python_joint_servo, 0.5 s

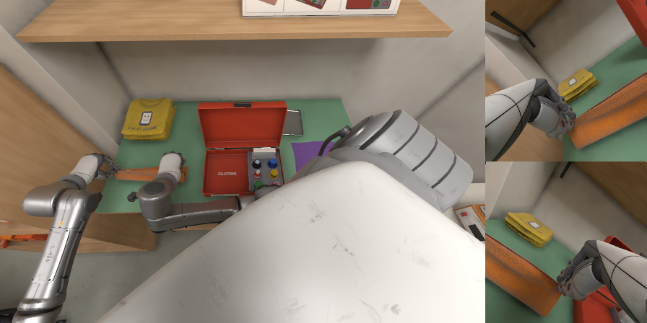R joints 14 3 -54 98 -47 -104 84, 522 -69 91, 29 -23 -93, 73 -58 37, 0, tips 16 38 134, 25 50 134, 6 49 135, -11 47 60. L joints 21 29 -34 101 31 -42 6, 668 117 92, 29 -23 -93, -73 58 -36, 0, tips 17 -40 134, 27 -52 135, 6 -53 135, -11 -46 60. Torso joints 889. Base. Head -40 60. Camera 106 -42 711, 39 -32 -86, -64 -77 0
right.servo_j([0.239, 0.053, -0.949, 1.702, -0.827, -1.810, 1.470])
right.gripper.move(0.000)
right.move_thumb(0.016, 0.038, 0.134)
right.move_index(0.025, 0.050, 0.134)
right.move_middle(0.006, 0.049, 0.135)
right.move_ring(-0.011, 0.047, 0.060)
left.servo_j([0.367, 0.500, -0.599, 1.762, 0.541, -0.728, 0.100])
left.gripper.move(0.000)
left.move_thumb(0.017, -0.040, 0.134)
left.move_index(0.027, -0.052, 0.135)
left.move_middle(0.006, -0.053, 0.135)
left.move_ring(-0.011, -0.046, 0.060)
torso.move(0.889)
base.move(0.000, 0.000, 0.000)
head.move(-0.695, 1.040)

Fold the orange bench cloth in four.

right.servo_j([0.162, 0.014, -1.097, 1.502, -1.006, -1.785, 1.679])
right.move_thumb(0.018, 0.056, 0.128)
right.move_index(0.023, 0.043, 0.131)
right.move_middle(0.006, 0.042, 0.131)
left.servo_j([0.185, 0.556, -0.602, 1.750, 0.579, -0.405, -0.027])
left.move_thumb(0.019, -0.058, 0.128)
left.move_index(0.023, -0.043, 0.131)
left.move_middle(0.005, -0.045, 0.131)
